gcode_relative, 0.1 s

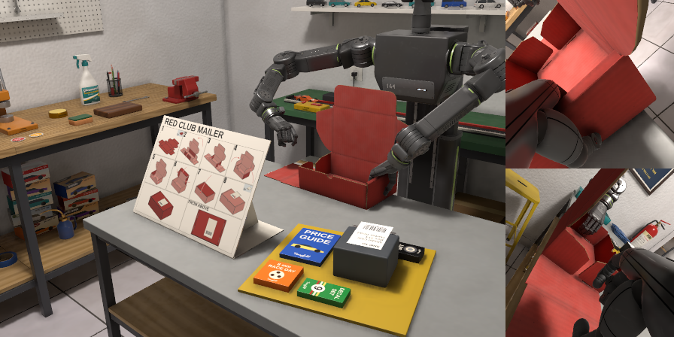R 480 -252 80, 8 30 -95, 23 92 31, 25, tips 13 14 90, 13 65 91, 5 37 63, -8 34 55, -18 33 50. L 521 139 24, 0 6 -100, 3 100 6, 3, tips 13 -37 101, 14 -52 104, 4 -53 103, -11 -53 102, -24 -53 92. Base. Camera 1793 797 645, -68 -64 -36, -67 74 -4

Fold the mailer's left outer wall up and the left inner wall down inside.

T1 G91 G1 X-5.1 Y-1.4 Z-11.9 A0.4 B-0.1 C0.2 S24.9
T2 G91 G1 X0.0 Y0.0 Z0.0 A0.0 B0.0 C0.0 S0.0
